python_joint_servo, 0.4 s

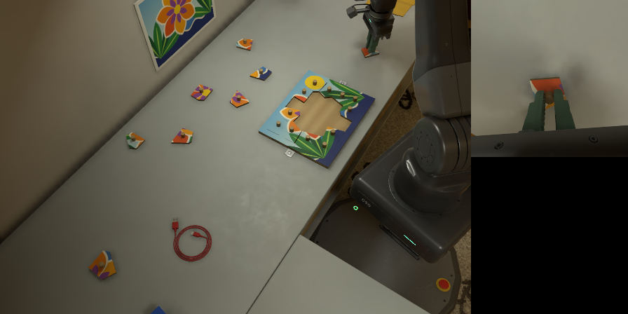R joints 121 55 81 0 44 -91, -274 -432 22, 0 0 -100, -50 -86 0, 11. Torso joints 468. Base. Camera 653 114 937, -30 -47 -83, -77 63 -8
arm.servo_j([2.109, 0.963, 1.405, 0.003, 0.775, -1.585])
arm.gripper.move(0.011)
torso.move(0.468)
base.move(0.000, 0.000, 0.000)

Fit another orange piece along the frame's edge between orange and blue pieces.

arm.servo_j([2.106, 0.928, 1.412, 0.002, 0.797, -1.577])
arm.gripper.move(0.000)
